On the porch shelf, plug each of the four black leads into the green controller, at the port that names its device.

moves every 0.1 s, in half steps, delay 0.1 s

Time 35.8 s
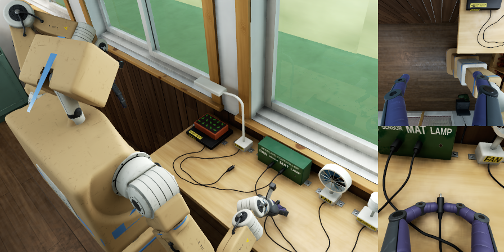C542 R546766427548572551573500431009t500486629i500511629e487713337 L394692518500600500571500429126t500575646i500426647e345596509

Rt500506497i500490494
Rt500505497i500491495
Rt500507497i500489495
hold
R498494500
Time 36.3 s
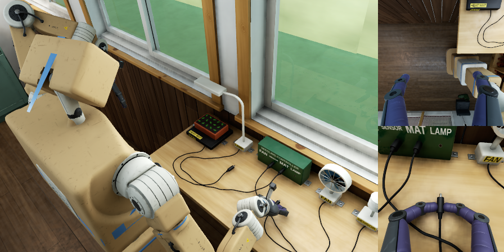C542 R546766426548572551573500431009t500486629i500511630e487713337 L394692518500600500571500429126t500575646i500426647e345596509

R500478502
R501458510
R492450531496502497500
R475452560493504491500e512510547
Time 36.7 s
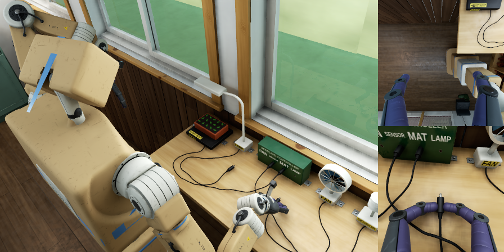C542 R546760428548572550573499431008t500486629i500511630e488713339 L394692518500600500571500429126t500575646i500426647e345596509

R460468584491504489500e519510568
R447484595488504487500e535504586
R440494598486506488500t500508496i500488493e548492609
R441496594486506486500e552480627
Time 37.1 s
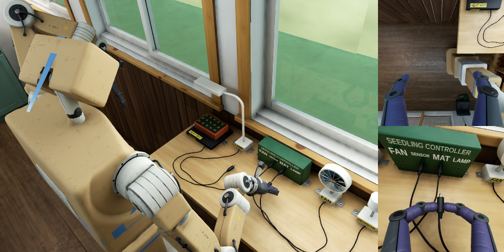C542 R538756446555571544570489430008t500486629i500511630e495713356 L394692518500600500571500429126t500575646i500426647e345596509

R453496589486506486500e536474630
R468500579488504487500t500507496i500489493e511478618
R492504564t500508495i500486492
R514510551498502498500t500510494i500484490
